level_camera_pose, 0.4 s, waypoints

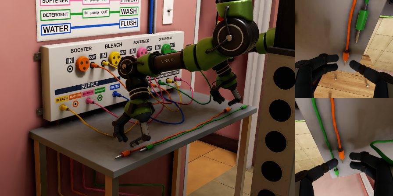R 347 493 1599, 11 94 31, -75 -12 64, 24, tips 0 -21 130, 12 20 130, -12 20 131. L -45 494 1140, -28 95 -15, 75 12 -65, 24, tips 0 21 130, 12 -20 130, -12 -20 130. Base. Camera 530, 1 29 96, 100 -4 0
R587623650511594531425488564024t500500500i500500500m500500500 L489623535472595485575512435024t500500500i500500500m500500500 B500500500

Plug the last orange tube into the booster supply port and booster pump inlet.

R586632650510594532423487563024t500501500 L489633535471594484575512435023t500501500
